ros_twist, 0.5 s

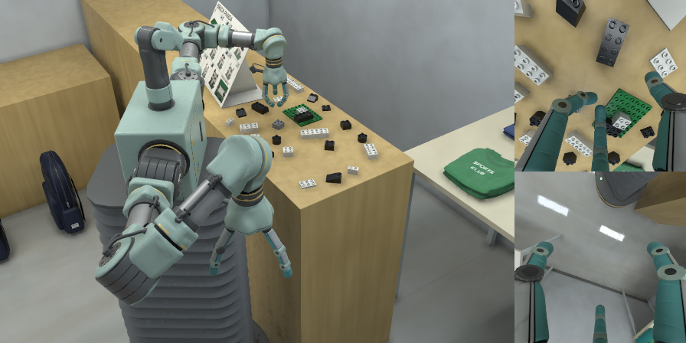R 277 -441 1247, 0 0 -100, 89 46 0, 142, tips 0 -82 147, 71 41 147, -71 41 147. L 287 576 1015, 1 0 -100, -6 100 0, 55, tips 0 78 147, 12 -7 147, -12 -7 147. Base. Camera 371 -1242 2048, -7 80 -59, 100 5 -5

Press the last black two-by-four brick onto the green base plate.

right_twist: {linear: {x: 0.000, y: 0.000, z: 0.000}, angular: {x: 0.00, y: 0.00, z: 0.00}}
right_gripper: {position: 0.142}
right_thumb: {thumb_x: 0.000, thumb_y: 0.000, thumb_z: 0.000}
right_index: {index_x: 0.000, index_y: 0.000, index_z: 0.000}
right_middle: {middle_x: 0.000, middle_y: 0.000, middle_z: 0.000}
left_twist: {linear: {x: -0.057, y: 0.038, z: -0.022}, angular: {x: 0.01, y: 0.02, z: 1.08}}
left_gripper: {position: 0.054}
left_thumb: {thumb_x: 0.000, thumb_y: 0.000, thumb_z: 0.000}
left_index: {index_x: 0.000, index_y: 0.000, index_z: 0.000}
left_middle: {middle_x: 0.000, middle_y: 0.000, middle_z: 0.000}
cmd_vel: {linear: {x: 0.000, y: 0.000}, angular: {z: 0.000}}
